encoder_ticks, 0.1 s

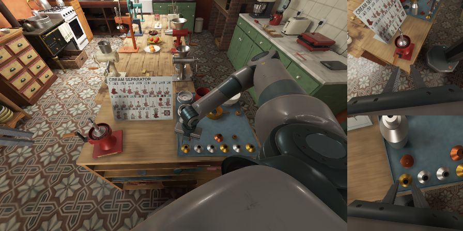R joints 79 56 -123 130 -125 64 -46, 385 -291 902, 0 0 -100, -77 -64 0, 43. L joints 101 56 -113 88 -55 61 114, 649 316 1131, 4 -50 -86, -100 -8 0, 36. Torso joints 880. Base. Head -32 50. Camera 121 -40 1600, 54 -34 -77, -53 -85 0
2952,2684,644,3526,630,2771,1530,43,3200,2684,757,3045,1425,2744,3343,36,880,0,0,2048,1687,2622

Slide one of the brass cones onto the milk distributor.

2935,2679,642,3511,616,2760,1531,43,3200,2684,757,3045,1425,2744,3343,36,880,0,0,2048,1688,2622
